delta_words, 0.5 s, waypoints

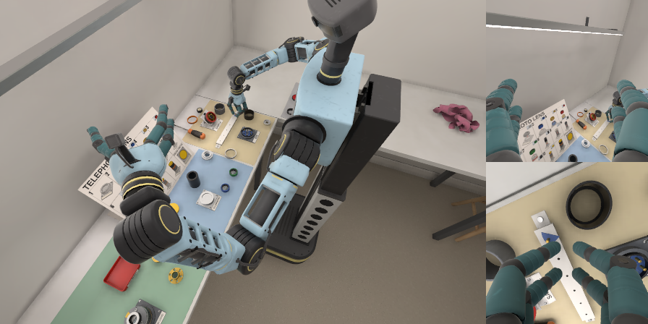R -32 875 910, 0 100 0, 73 0 -69, 13, tips 19 -15 131, 19 14 131, -19 14 131, -19 -14 131. L -212 334 303, -37 7 93, 93 -6 37, 112, tips 19 66 131, 19 -66 131, -19 -66 131, -19 66 131. Base. Camera 937, 0 83 56, 100 0 0

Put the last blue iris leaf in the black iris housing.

R left 28 down 9 away 30 cw 54 close 1t500499499i500501499m500500500r500500500 L away 1 tipaway 0 B500500500
